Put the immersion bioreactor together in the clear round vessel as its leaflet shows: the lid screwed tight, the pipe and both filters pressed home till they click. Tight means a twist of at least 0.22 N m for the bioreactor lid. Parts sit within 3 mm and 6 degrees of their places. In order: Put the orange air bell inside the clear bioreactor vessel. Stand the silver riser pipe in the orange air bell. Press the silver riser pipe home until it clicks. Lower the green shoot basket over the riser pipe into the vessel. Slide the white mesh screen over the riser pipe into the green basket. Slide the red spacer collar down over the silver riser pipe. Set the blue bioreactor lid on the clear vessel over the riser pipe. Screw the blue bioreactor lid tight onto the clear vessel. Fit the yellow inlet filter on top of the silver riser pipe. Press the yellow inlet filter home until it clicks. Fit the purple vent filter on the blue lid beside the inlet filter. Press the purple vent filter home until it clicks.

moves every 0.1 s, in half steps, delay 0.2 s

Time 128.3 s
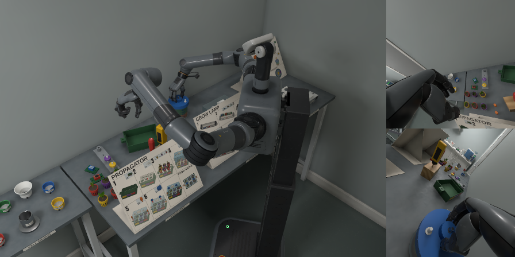C539 R472803701500600500426499433035t516515624i525566625m506566624r487540562e564725688 L433707537500600500598500478033t517478624i526428625m506429624r487460567e502682458

R498522506499560497500
R500522507498560499500t505538489i498482494m500482493r500501498e524456504
R502522508500558500500e519456503
R502520508501556498500
R503520507498552499500r500501498
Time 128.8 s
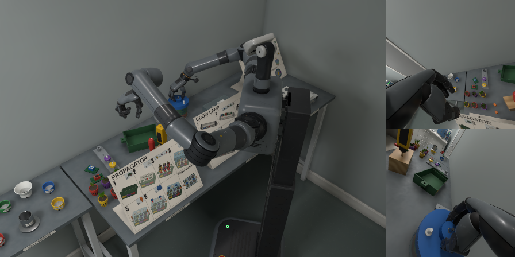C539 R472803702500600500404500473035t515515624i525566624m506565625r487541559e570718689 L434707537500600500598500478033t517478624i526428625m506429624r487460567e502682458

R503520507498548499500
R504520505498546499500
R505520503500552500500
R507520504500566500500
R506520506498580499500
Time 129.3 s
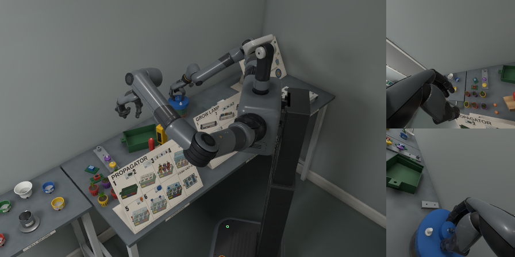C539 R472803702500600500402500519035t516515623i525566625m506565625r486542556e574713689 L433707537500600500598500478033t517478624i526428625m506429624r487460567e502683458

R507520504497588501500
R507520504499596502500
R508520503498598499500e461562491
R509520501498600499500
R507520500498598499500
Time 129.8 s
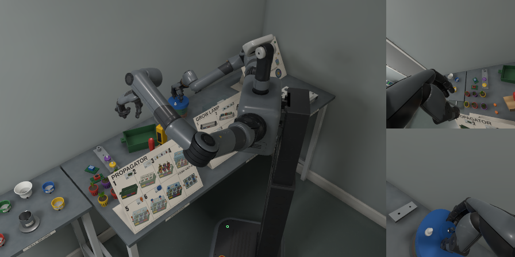C539 R472803703499600500445500583034t515515623i525566625m506565625r486542556e573725688 L433707537500600500598500478033t517478624i526428625m506429624r487460567e502683458

R508520498498596499500
R508520496498586499500
R506520494498568499500e447536475
R503520495498542499500
hold
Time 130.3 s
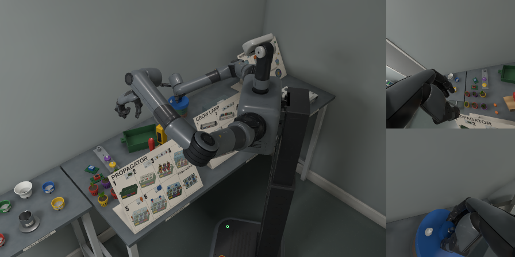C539 R473803704499600501527500596035t516515623i525566625m506565625r486542556e558740683 L433707537500600500598500478033t517478624i526428625m506429624r487460567e502682458

hold
hold
R503510495t503531493i499485495m500485494r500501500
R503502495t501512499i500494499m500494498r500501500
R501498498t500499500i500501500m500501500r500499500
R500494500t500499500i500501500r500499500
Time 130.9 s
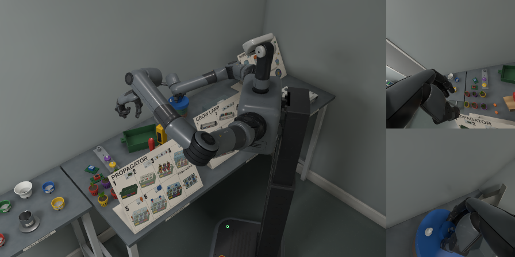C539 R474803703500600501539500592035t516515623i525566625m506565625r486542556e554742681 L433707537500600500598500478033t517478624i526428625m506429624r487460567e502682458

R501486498t500499500i500502500m500502500
R499478497500498500500t500499500i500502500m500502500
R498474499500484500500t500497499i501506499m500505499r500500501
R497476501500468500500t501495499i501512499m500512499r500499505 L501500498
R497486501500452500500t501499500i501510500r500500506
